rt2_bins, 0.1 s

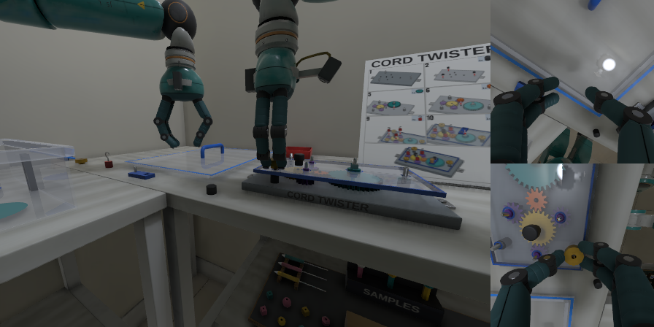R 432 129 55, -1 -4 -100, -99 -14 2, 15, tips 0 -17 145, 12 15 146, -12 16 146. L 458 350 71, -1 0 -100, 56 -83 0, 33, tips 0 26 145, 12 -25 147, -12 -24 146. Base. Head 28 12. Camera 169 44 102, 86 46 -21, 47 -88 0

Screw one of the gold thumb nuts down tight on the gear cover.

0 128 128 128 128 128 84 253 128 128 128 128 128 128 128 128 128 128 128 128 128 128 128 188 128 128 128 128 128 128 128 128 128 128 128 128 128 128
